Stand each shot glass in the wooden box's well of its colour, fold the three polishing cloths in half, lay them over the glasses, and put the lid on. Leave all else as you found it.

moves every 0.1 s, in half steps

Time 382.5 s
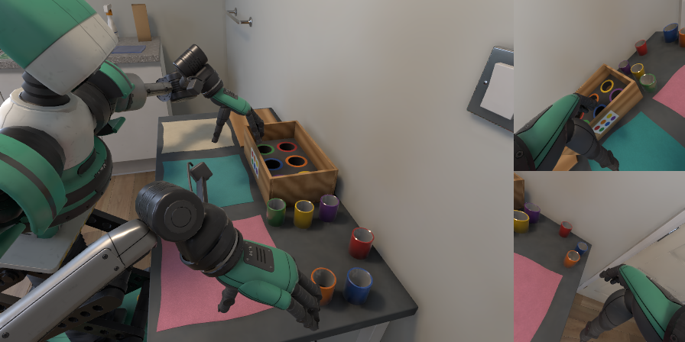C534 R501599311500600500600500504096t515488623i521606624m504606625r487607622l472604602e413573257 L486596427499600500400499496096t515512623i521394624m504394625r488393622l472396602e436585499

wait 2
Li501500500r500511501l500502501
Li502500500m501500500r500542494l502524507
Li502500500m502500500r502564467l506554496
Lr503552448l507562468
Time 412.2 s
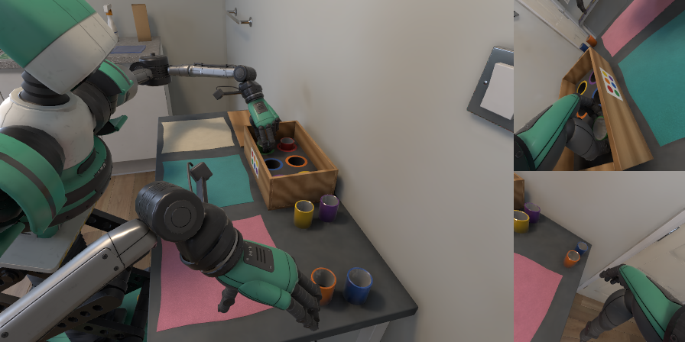C534 R501599311500600500600500504096t515488623i521606624m504606625r487607622l472604602e413573257 L506618459516599507460500592039t515482624i524428625m506428626r490457556l478458551e414575510

Lt500501500i500499500m500499500
Lt500501500i500498500m500498500
Lt500502500i500497500m500498500
Lt500502500i500497500m500497500
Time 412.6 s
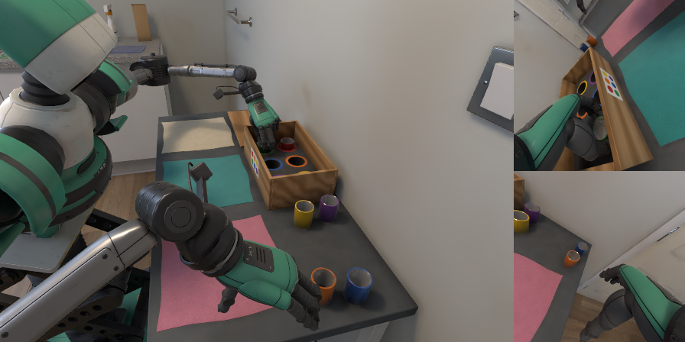C534 R501599311500600500600500504096t515488623i521606624m504606625r487607622l472604602e413573257 L506618459516599507460500592043t515484624i524426625m506426626r490457556l478458551e414575510

Lt500505500i500494500m500492500r500500503l500501503
Lt500503500i500494500r500501504
Lr500502507l501502506
Lm500499499
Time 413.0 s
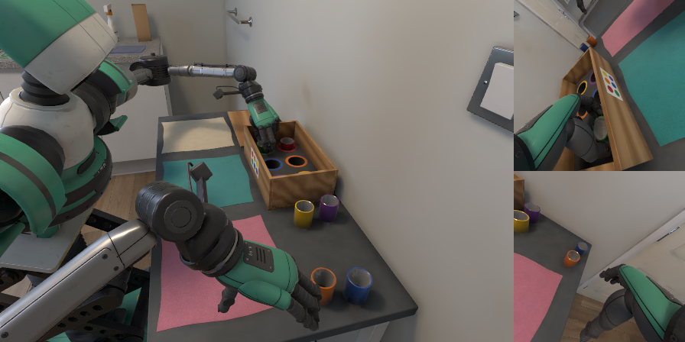C534 R501599311500600500600500504096t515488623i521606624m504606625r487607622l472604602e413573257 L506618459516599507460500592054t515488624i524419625m506418626r490459560l478460554e414575510

Lr500500504l500500503
Lr500500502l500500502
Lr500500502
hold
Lr500500502l501500501
L500496500
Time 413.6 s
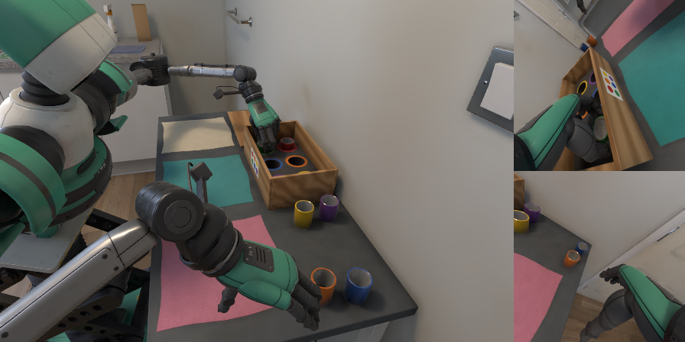C534 R501599311500600500600500504096t515488623i521606624m504606625r487607622l472604602e413573257 L506618459516599507460500592054t515488624i524419625m506419625r490459566l478461559e414575510

L500490500
L500478500
L498466500
L498456500
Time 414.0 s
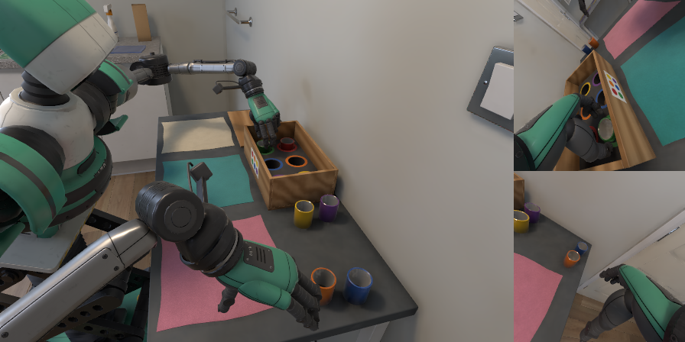C534 R501599311500600500600500504096t515488623i521606624m504606625r487607622l472604602e413573257 L505612459516599507460500592054t515488624i524419625m506419625r490459566l479460559e415574510

L498452500
L500446500
L500436500
L492432504500498500500
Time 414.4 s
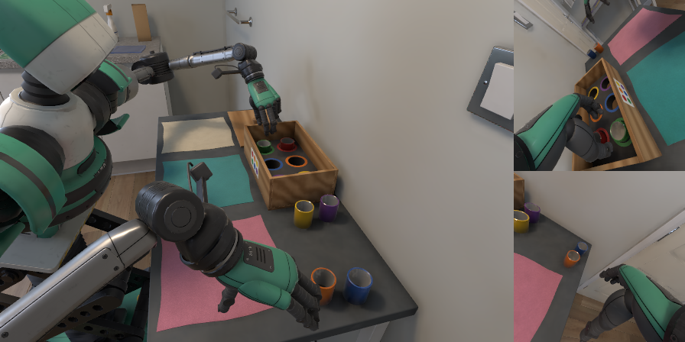C534 R501599311500600500600500504096t515488623i521606624m504606625r487607622l472604602e413573257 L505600459516599507460500592054t515488624i524419625m506419625r490459566l479460559e416573510

L481438511500492502500
L467452520500486502500
L452470530498480504500
L440480539498476504500
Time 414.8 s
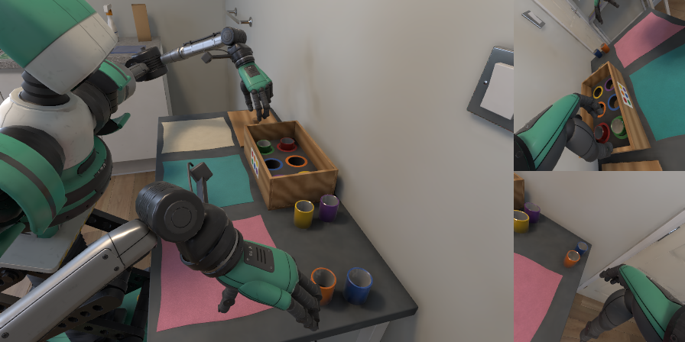C534 R501599311500600500600500504096t515488623i521606624m504606625r487607622l472604602e413573257 L498592464513599508450500587054t515488624i524419625m506419625r490459566l479460559e410570511

L434486543498474504500
L432488542496472504500
L434490543496472504500e410486499
L434490543498472504500e414496493
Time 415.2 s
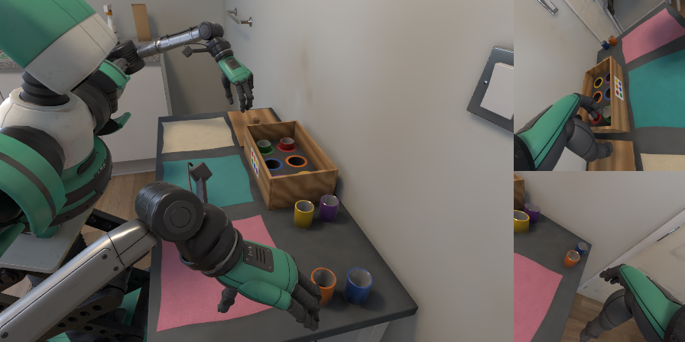C534 R501599311500600500600500504096t515488623i521606624m504606625r487607622l472604602e413573257 L483589473510599508434501575054t515488624i524419625m506419625r490459566l479460559e391566512

L436490543498474504500e419496488
L442490537498476504500
L452492532498480504500
L465494522498484504500
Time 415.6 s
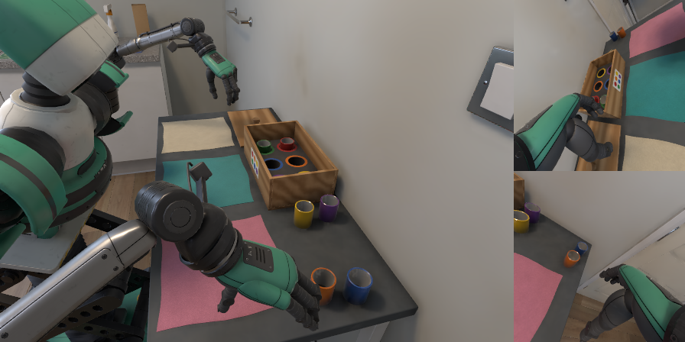C534 R501599311500600500600500504096t515488623i521606624m504606625r487607622l472604602e413573257 L472587480506600507422500563054t515488624i524419625m506419625r490459566l479460559e375565509

L477496515500490502500
L487498509
hold
hold
hold
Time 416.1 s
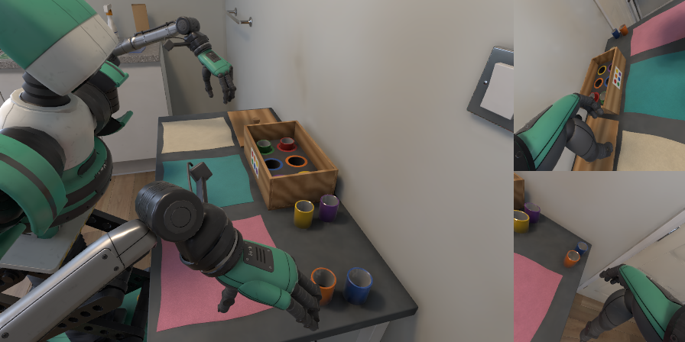C534 R501599311500600500600500504096t515488623i521606624m504606625r487607622l472604602e413573257 L470587482506600508420500560054t515488624i524419625m506419625r490459566l479460559e371564508

hold
Ri501500500r500492501l500499501
Ri502500500m501500500r500462496l502480507
Rm502500500r502437471l505448498
Rm502500500r502446450l507437471
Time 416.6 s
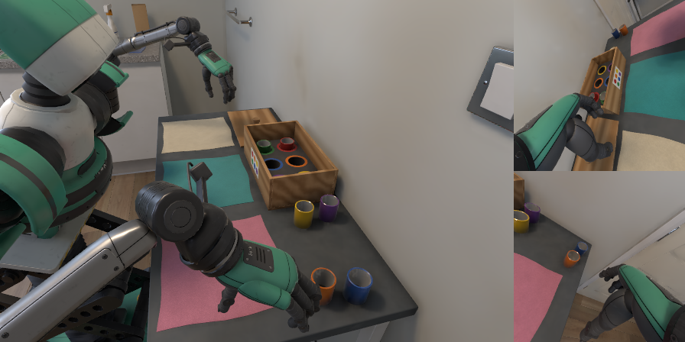C534 R501599311500600500600500504096t515488623i523605624m505606625r487567616l474581609e413573257 L470587482505600508420500560054t515488624i524419625m506419625r490459566l479460559e371564508

Ri501500500r502473451l505458452
Rr501495472
Rl500500482
hold
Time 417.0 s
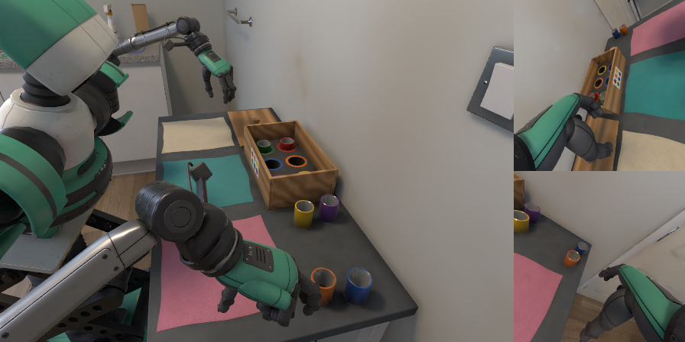C534 R501599311500600500600500504096t515488623i524605624m506606625r490540568l478539562e413573257 L470587482505600508420500560054t515488624i524419625m506419625r490459566l479460559e371564508

R500500502r500500498l501500498
R500500508504500500500r500500499
R499498518512502501500
R496498532522502501500
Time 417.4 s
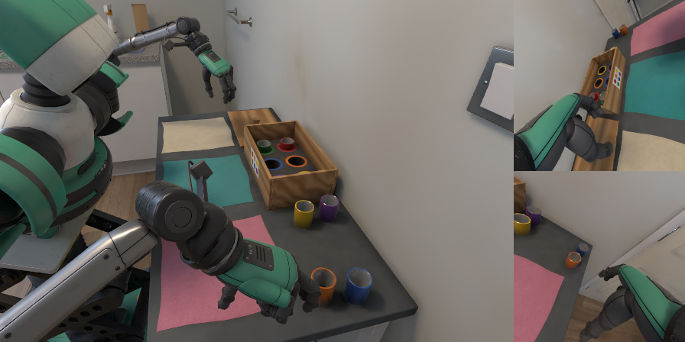C534 R501599313500600504600500504096t515488623i524605624m506606625r490540566l479539560e414574257 L470587482505600508420500560054t515488624i524419625m506419625r490459566l479460559e371564508

R494498546530504504500
R491494560540506506500e496496498
R490488572550508507500e496492500
R488480581558510511500e496492498
